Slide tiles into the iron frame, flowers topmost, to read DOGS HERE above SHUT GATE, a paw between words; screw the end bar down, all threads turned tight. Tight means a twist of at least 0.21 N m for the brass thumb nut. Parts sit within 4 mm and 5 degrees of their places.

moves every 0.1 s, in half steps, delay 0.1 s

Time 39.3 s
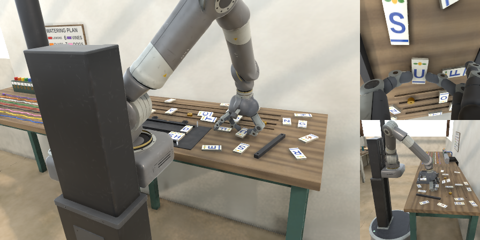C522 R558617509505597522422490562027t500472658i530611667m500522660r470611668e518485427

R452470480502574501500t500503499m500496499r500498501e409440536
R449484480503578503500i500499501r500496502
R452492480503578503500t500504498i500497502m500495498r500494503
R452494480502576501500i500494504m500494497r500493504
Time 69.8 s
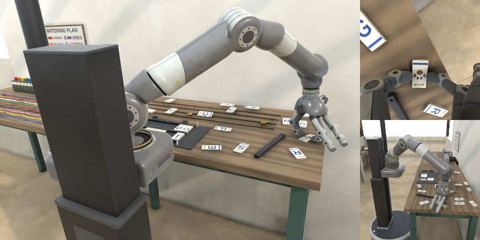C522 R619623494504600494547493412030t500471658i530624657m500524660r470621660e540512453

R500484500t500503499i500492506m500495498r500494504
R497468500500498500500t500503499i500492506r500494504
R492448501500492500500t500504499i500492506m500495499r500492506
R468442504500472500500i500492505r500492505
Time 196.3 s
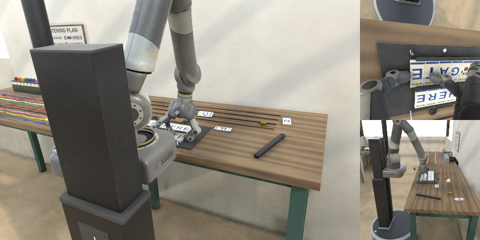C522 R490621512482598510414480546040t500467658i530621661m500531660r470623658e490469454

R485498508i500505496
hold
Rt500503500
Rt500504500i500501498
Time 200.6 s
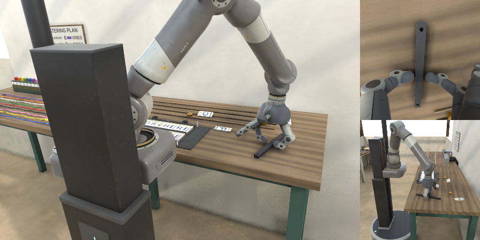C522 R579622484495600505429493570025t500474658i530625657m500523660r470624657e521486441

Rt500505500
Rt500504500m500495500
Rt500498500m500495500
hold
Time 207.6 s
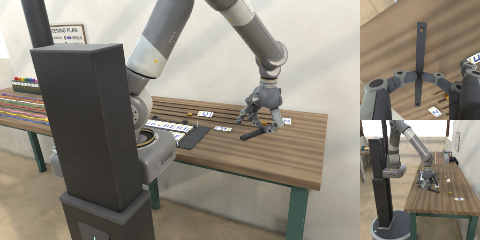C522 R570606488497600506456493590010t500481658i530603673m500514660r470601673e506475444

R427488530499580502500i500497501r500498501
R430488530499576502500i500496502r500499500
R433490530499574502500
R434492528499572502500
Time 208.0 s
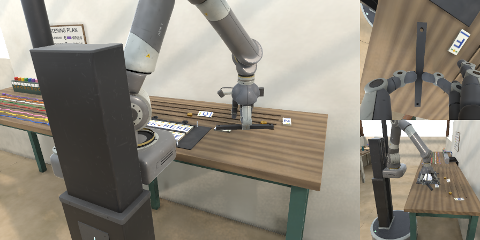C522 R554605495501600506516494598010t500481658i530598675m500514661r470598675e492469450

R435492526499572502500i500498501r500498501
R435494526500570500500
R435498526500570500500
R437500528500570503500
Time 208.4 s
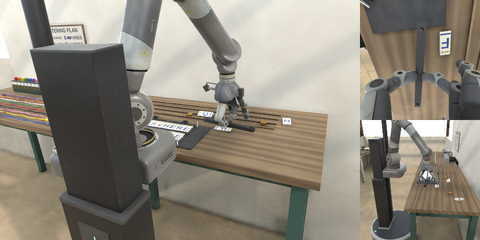C522 R539604501504600504566494575010t500481658i530595676m500514661r470596676e482466453

R440500528500570503500
R438502526499568502500
R438502526500568500500
R437502528502570501500
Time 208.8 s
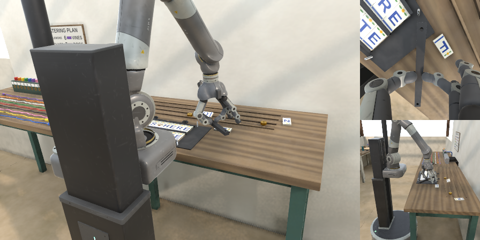C522 R526605507505600501595495530010t500481658i530595676m500514661r470596676e476466454

R438502526502570501500
R438504526500568503500
R445510524500562503500
R456516521499550502500
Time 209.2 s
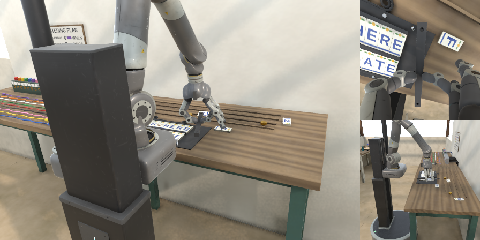C522 R512607513504600499597496477010t500481658i530595676m500514661r470596676e473465456

R471518512500532500500
R489514504
R498506499502502501500
R501500498
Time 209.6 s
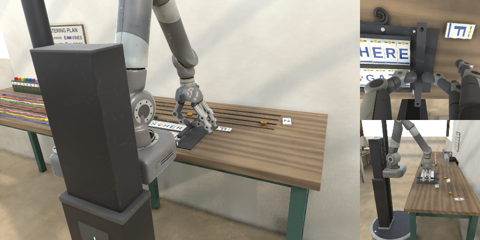C522 R505611516504600498588495453010t500481658i530595676m500514661r470596676e474466461

hold
R500496500500500500500
hold
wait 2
R495496503
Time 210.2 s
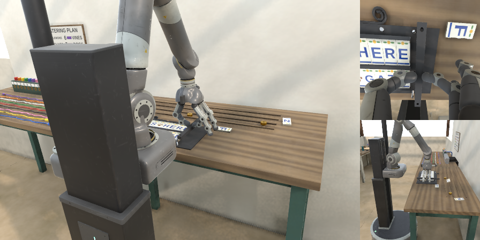C522 R505612516503600498588496453010t500481658i530595676m500514661r470596676e475466461

R489496507
R484496507500502500500
R482496506
R488498505
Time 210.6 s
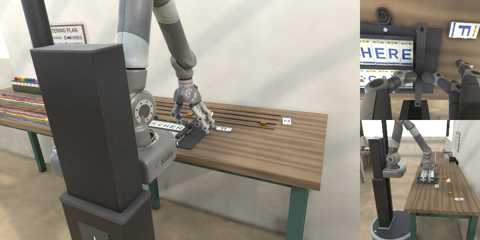C522 R502612518503600498588496452010t500481658i530595676m500514661r470596676e474466461

R495500503
R499504502
R498508499e515504507
R500508497e515504507
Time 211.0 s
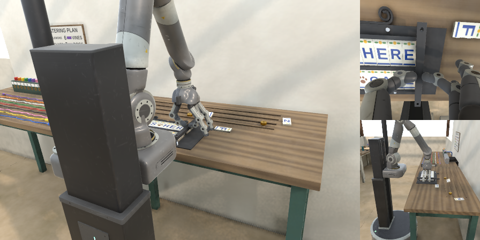C522 R501613518503600498588496452010t500481658i530595676m500514661r470596676e474467462

R501506498e508504506
Re503504503
hold
hold
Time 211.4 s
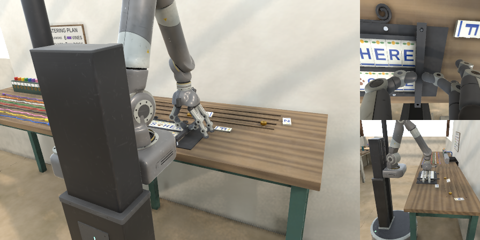C522 R501615518503600498588496452010t500481658i530595676m500514661r470596676e477467464

hold
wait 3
R500500500
R500504500
R501510498
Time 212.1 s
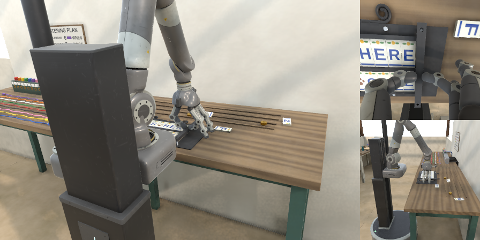C522 R501616518503600498588496452010t500481658i530595676m500514661r470596676e477467464

R501512498
R500510500
R500506500
R500502500
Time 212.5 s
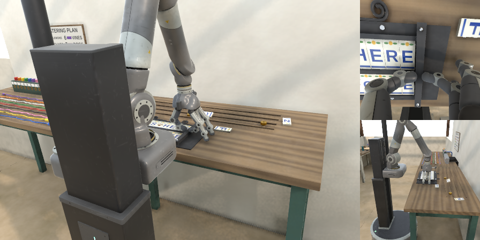C522 R501619518503600498588496452010t500481658i530595676m500514661r470596676e479469466

hold
hold
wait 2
Rt500510494m500484491
Rt500500499m500499500
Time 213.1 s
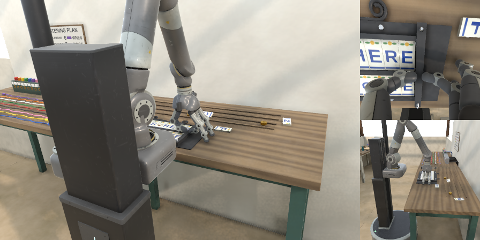C522 R501620518503600498588496452010t500481658i530595676m500514661r470596676e479469467

R500492500t500498500m500501500
R500482500t500497500m500503500
R500462500t500495500m500505499
R501448498t500491500i500512493m500511500r500512493
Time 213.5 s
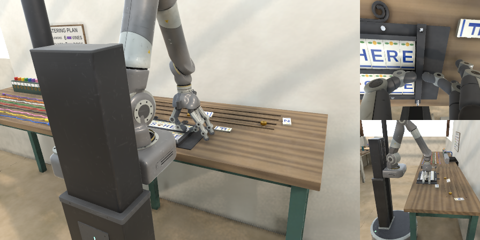C522 R501617518503600498588496452013t500479658i530595676m500515661r470596676e478468465

R501450498t500492500i500517491m500510500r500517490
R498460499i500521487m500508500r500521487
R499478502i500516489r500516489
Rt500499500i500511491r500513490
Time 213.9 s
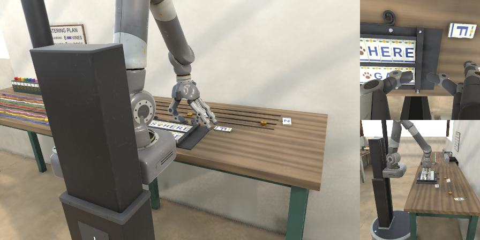C522 R501607518504600498588496452031t500472658i530613667m500526661r470613666e472465458

Ri500509493r500508493
Ri500506495r500506495
B499500500
Ri500501499 B490500500
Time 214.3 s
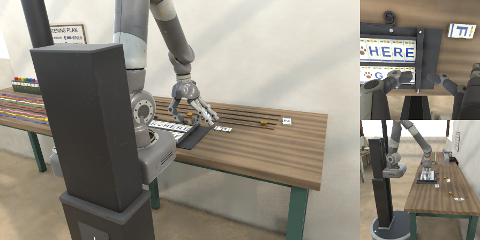C522 R501607518503600498588496452032t500471658i530624658m500527660r470624657e472465458

Ri500503497 B475500500
B462500500
R497494495501500498500 B455500500
B456500501
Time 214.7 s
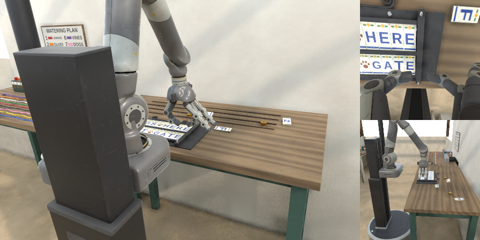C522 R495607507503600498588496452032t500471658i530622659m500527660r470625657e467465450

B466500501
B481500500
hold
hold
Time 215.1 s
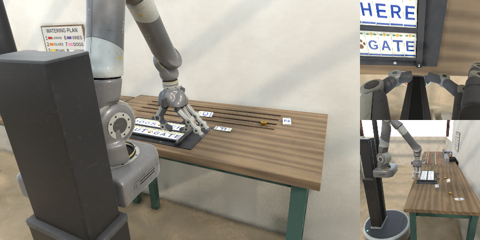C522 R489607496504600498588496452032t500471658i530622659m500527660r470625657e459465436

hold
hold
hold
hold
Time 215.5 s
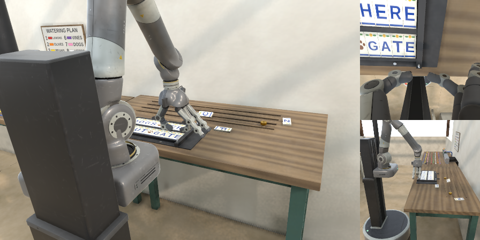C522 R489607496504600498588496452032t500471658i530622659m500527660r470625657e460465436

R502498513500486500500
R505496528500466500500
R510494553500440500500
R514494573500416500500
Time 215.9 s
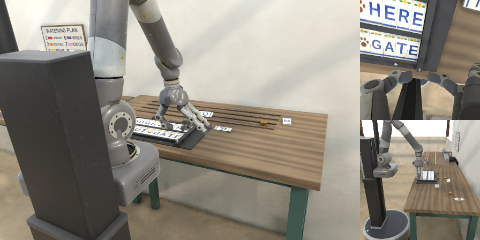C522 R490607501504600499595496470032t500471658i530622659m500527660r470625657e461466438

R515494584500402500500
R517492588501398498500
R517492588501398498500
R517494588501398498500e557530538
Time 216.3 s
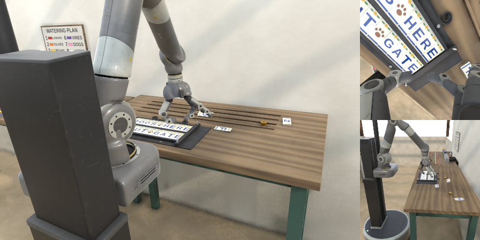C522 R494606520504600502590495543032t500471658i530622659m500527660r470625657e469470447

R517496588503398500500
R518498586503400500500
R518502584503402500500
R517506585503402500500
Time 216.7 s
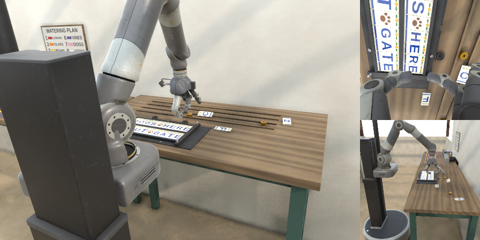C522 R498605540502600505533495594032t500471658i530622659m500527660r470625657e482477455

R517508582503404500500
R516508580503408500500
R516508577503410500500
R515510575503414500500
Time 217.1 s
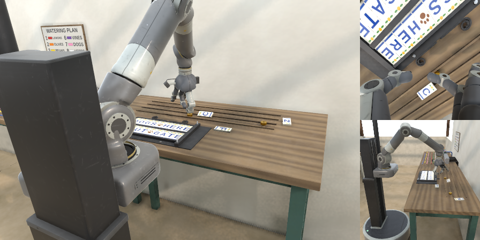C522 R501608558497600506461494592032t500471658i530622659m500527660r470625657e495490466

R513512571501418498500
R511522562501430498500e525568548
R509532547502446501500
R505532525502470501500
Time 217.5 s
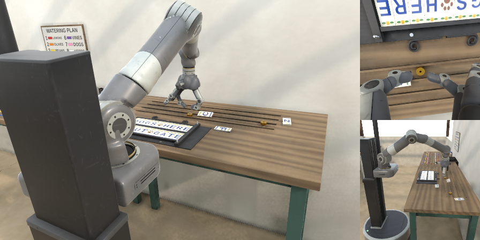C522 R504612572494600503417493555032t500471658i530622659m500527660r470625657e502505477

R501524508501488498500
R499510502
hold
hold
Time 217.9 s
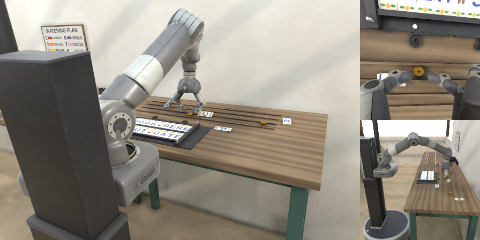C522 R505617575494600503412493547032t500471658i530622659m500527660r470625657e503511481

hold
hold
R500500500
R500508500
R500516500
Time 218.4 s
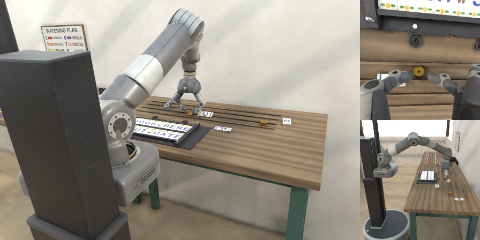C522 R505617575494600503412493547032t500471658i530622659m500527660r470625657e503511481

R502522501
R502520501
R500510500
hold
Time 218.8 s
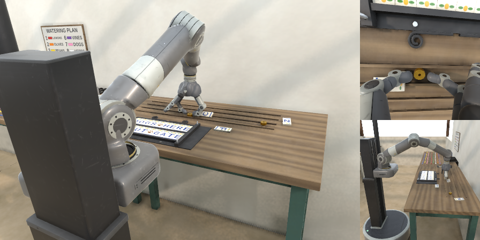C522 R505621575494600503412493547032t500471658i530622659m500527660r470625657e504513482

hold
hold
hold
Rt500505500i500502498m500494500
hold
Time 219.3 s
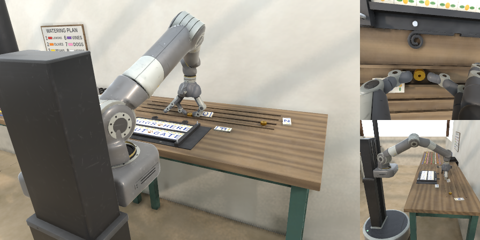C522 R505622575494600503412493547032t500471658i530622659m500527660r470625657e504513482

hold
Rt500503500m500494500
Rt500498500m500499499
Rt500505497i500501499m500489494r500496503
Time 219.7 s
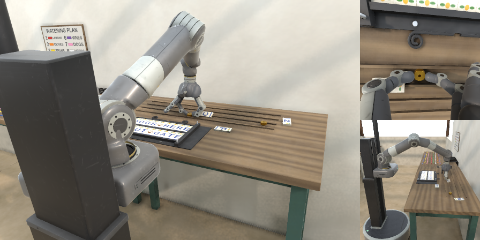C522 R505622575494600503412493547022t500475658i530621660m500521661r470625657e504513482

Rt500512493i500498502m500479487r500493506
Rt500517490i500494505m500473483r500493506
R501494498i500492506m500475485r500492506
R500488500t500519490i500491506m500473485r500492506
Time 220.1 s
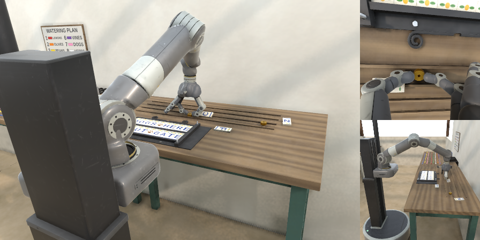C522 R505622575494600503412493547019t500475658i530618663m500518659r470619662e504513482

R500472500i500493505m500473484r500492506
R500452500i500492505r500492505
R502440488502492501500t500519489i500492505m500472483r500492505
R506442471500476503500r500492505
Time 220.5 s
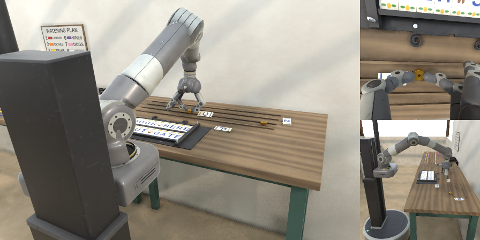C522 R505614575494600503412493546019t500476658i530608670m500518660r470609669e503510481

R513454445500456503500i500494503r500492505
R513474419502432504500m500472482r500492505
R516490404500420506500i500496502r500494503e538478430
R519502403498418506500i500496502e539488436
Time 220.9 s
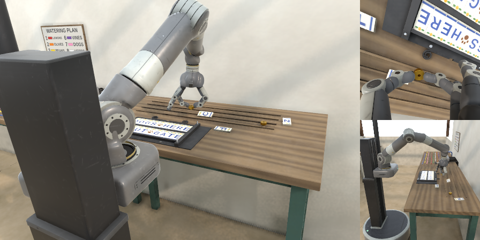C522 R507607560491600502401491507019t500476658i530601674m500518660r470600674e506502470

R515514424496434505500
R507524451497458503500i500497501r500498501
R502524476499478502500
R501518490t500519488i500497501r500497501
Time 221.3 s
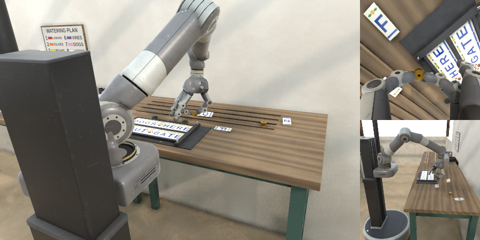C522 R510610546489599496407488465019t500476658i530597675m500518660r470597676e512500459

R501510498
hold
R500498500
hold
hold
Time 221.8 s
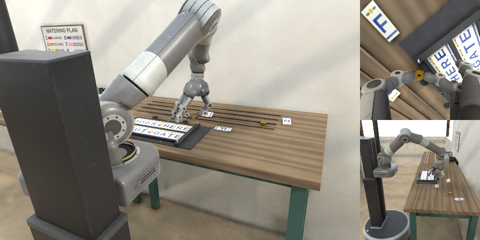C522 R510613545489599496408488464019t500476658i530595676m500518660r470594677e513501459

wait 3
R502498494
R505498485500498497500
R508498478
R509498474498502496500
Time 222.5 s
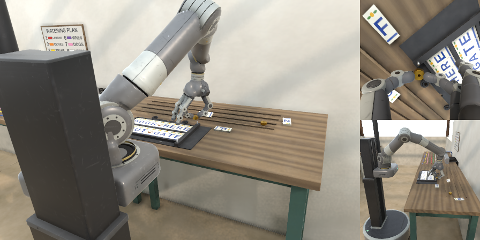C522 R510613543490599496408489463019t500476658i530595676m500518660r470594676e513500458

R508500481498506496500
R503500490500514497500
R501502496500540500500
R501506498500562500500
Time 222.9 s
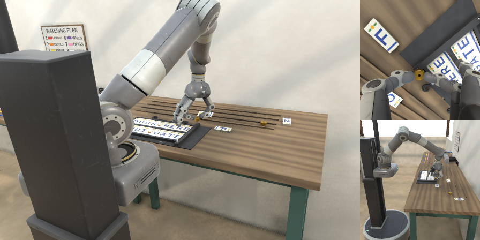C522 R512613540492600496404491473019t500476658i530595676m500518660r470594676e512498456

R502506501500562500500
R499504502500548500500
R500502500500526500500
hold
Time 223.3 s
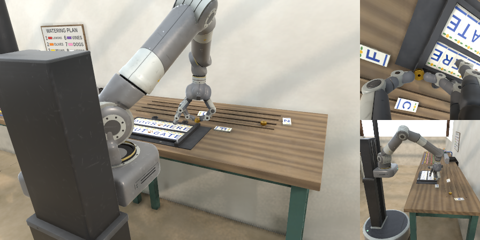C522 R512615540491600499401491514019t500476658i530595676m500518660r470594676e510496455

hold
hold
hold
R500500500
R500506500
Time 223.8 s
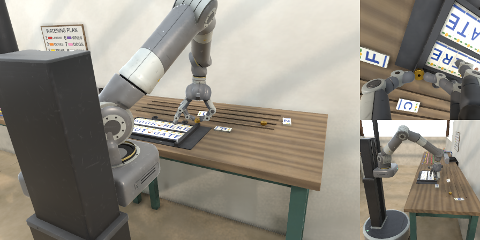C522 R512615540491600500402491515019t500476658i530595676m500518660r470594676e510496455

R500508500
R500506500500508500500
R500506500500544500500e471482512
R500506500499582502500e441462523
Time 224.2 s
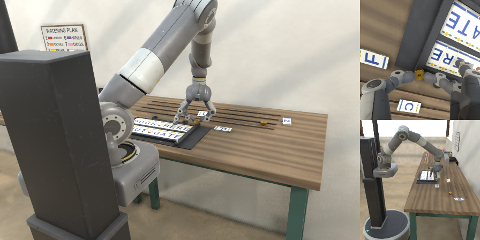C522 R512616540491600501403491521018t500477658i530595676m500518660r470594676e510496456

R500506500499598502500e438462523
R500506500500602500500
R500506500500602500500
R500506500502600501500
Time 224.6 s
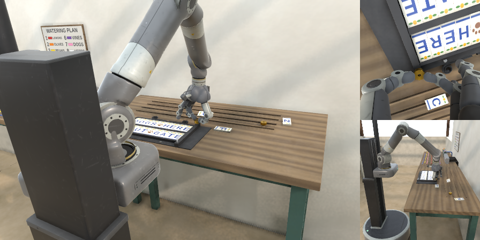C522 R512616540493600507443490581018t500476658i530595676m500518660r470594676e498488459

R500506500502598501500
R500506500500598500500
R500506500500598500500
R500506500502596501500
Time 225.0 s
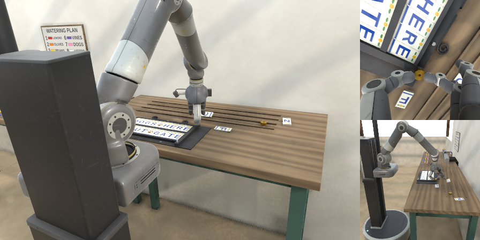C522 R513616540500599510514490598018t500476657i530595676m500518660r470594676e489483462

R500506500502596501500
R500506500500598500500
R500506500500598500500
R500506500500600500500
